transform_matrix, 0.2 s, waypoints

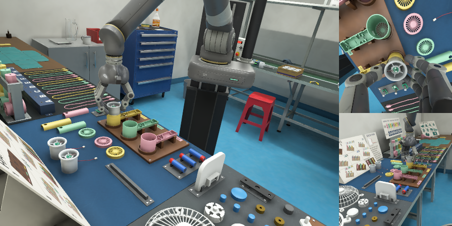R 354 -368 90, 1 3 -100, 47 -88 -2, 45, tips 0 -35 176, 30 32 178, 0 33 179, -30 33 178. Base. Camera 1206 -52 502, -90 -10 -42, -16 98 12
matrix: 0.885 0.465 0.007 0.354 0.465 -0.885 0.029 -0.368 0.020 -0.022 -1.000 0.090; gripper: 0.045; thumb: 0.000 -0.035 0.176; index: 0.030 0.032 0.178; middle: 0.000 0.033 0.179; ring: -0.030 0.033 0.178
base: 0.000 0.000 0.000

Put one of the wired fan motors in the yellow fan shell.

matrix: 0.972 0.236 0.013 0.354 0.236 -0.971 0.027 -0.368 0.019 -0.023 -1.000 0.087; gripper: 0.043; thumb: 0.000 -0.034 0.175; index: 0.030 0.033 0.178; middle: 0.000 0.032 0.178; ring: -0.030 0.032 0.178
